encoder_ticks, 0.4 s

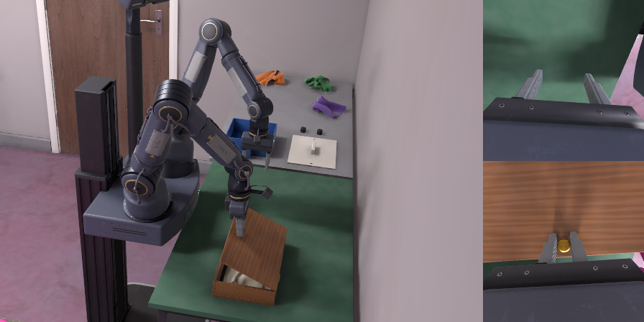R joints 1 21 9 126 -41 37 40, 374 -189 924, 10 0 -100, 1 -100 0, 22. L joints -14 19 1 120 -26 49 -56, 364 152 968, 0 -1 -100, -100 -1 0, 70. Torso joints 534. Base. Camera 558 -1640 1968, -12 87 -48, 98 17 7
2060,2291,2145,3479,1579,2469,2500,22,1888,2263,2061,3418,1752,2605,1415,70,534,0,0,2048

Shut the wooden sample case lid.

2003,2356,2044,3564,1378,2316,2700,18,1887,2261,2061,3419,1751,2605,1415,70,534,0,0,2048
